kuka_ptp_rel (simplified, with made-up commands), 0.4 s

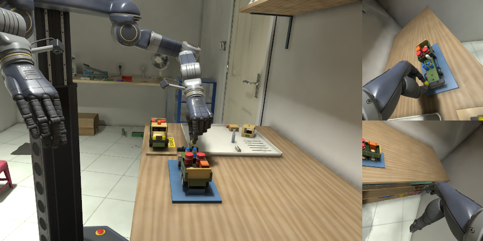R joints 80 40 -65 128 41 -98 16, 400 -287 203, 0 0 -100, 100 0 0, 96, tips 15 -12 123, 21 106 124, 4 106 125, -13 107 122, -28 104 102. L joints 61 75 -107 105 60 -42 18, 469 165 95, 0 0 -100, -81 59 0, 0, tips 15 -37 124, 16 -59 125, 7 -45 63, -10 -43 55, -22 -42 51. Torso joints 630. Base. Camera 928 -538 387, -57 78 -27, 80 60 6

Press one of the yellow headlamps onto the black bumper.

L: PTP_REL {A1 2.17, A2 -2.66, A3 -1.53, A4 0.02, A5 -4.07, A6 2.99, A7 -0.32}
